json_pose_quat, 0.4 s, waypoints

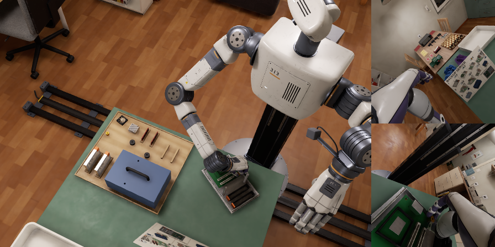R 300 6 36, 1 31 -95, -95 30 9, 6, tips 13 35 124, 25 55 125, 6 58 125, -9 40 60, -21 40 55. L 522 259 603, 0 0 -100, -100 0 0, 96, tips 15 12 123, 21 -106 124, 4 -106 125, -13 -107 122, -28 -104 102. Base. Camera 954 171 1487, -42 -30 -86, -62 79 3
{"right": {"position": [0.300, 0.006, 0.036], "rotation": [0.097, -0.580, 0.799, 0.125], "gripper": 0.006, "thumb": [0.013, 0.035, 0.124], "index": [0.025, 0.055, 0.125], "middle": [0.006, 0.058, 0.125], "ring": [-0.009, 0.040, 0.060], "little": [-0.021, 0.040, 0.055]}, "left": {"position": [0.522, 0.259, 0.603], "rotation": [0.000, 0.707, -0.707, 0.000], "gripper": 0.096, "thumb": [0.015, 0.012, 0.123], "index": [0.021, -0.106, 0.124], "middle": [0.004, -0.106, 0.125], "ring": [-0.013, -0.107, 0.122], "little": [-0.028, -0.104, 0.102]}, "base": [0.000, 0.000, 0.000]}

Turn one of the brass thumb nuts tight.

{"right": {"rotation": [0.098, -0.602, 0.782, 0.129], "gripper": 0.008, "thumb": [0.013, 0.033, 0.124], "index": [0.024, 0.057, 0.126], "middle": [0.006, 0.060, 0.125], "ring": [-0.009, 0.040, 0.061]}}
